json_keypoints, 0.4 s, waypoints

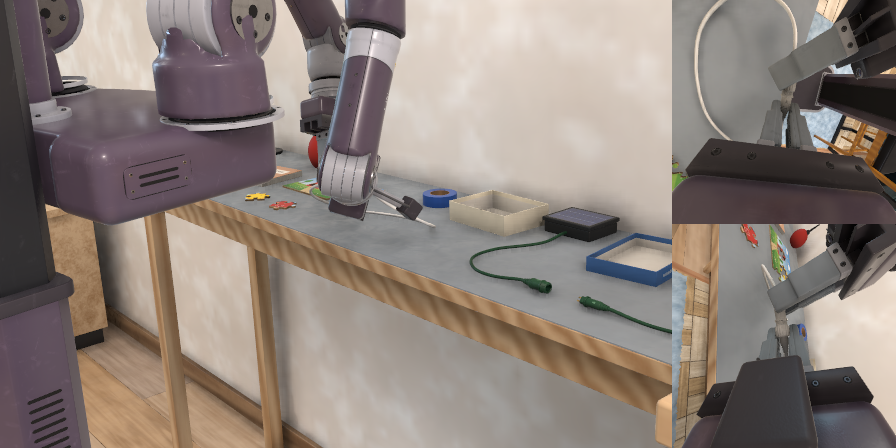R 432 -26 75, 72 60 -35, 44 -1 90, 17. L 428 22 86, -28 -26 -92, -96 2 29, 12. Base. Camera -501 -925 413, 67 68 -29, 70 -71 -6
{"right": {"points": [345.2, -98.1, 116.6, 423.7, -25.9, 58.6, 440.0, -26.4, 91.8]}, "left": {"points": [461.6, 53.4, 196.4, 412.3, 21.9, 90.4, 443.2, 21.5, 81.1]}, "base": [0.0, 0.0, 0.000]}

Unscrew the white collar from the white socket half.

{"right": {"points": [335.8, -99.9, 92.6, 429.0, -28.3, 66.0, 432.6, -28.5, 85.7]}, "left": {"points": [473.5, 54.6, 192.1, 419.4, 21.9, 89.6, 437.9, 21.6, 81.9]}, "base": [-0.1, 0.1, 0.000]}
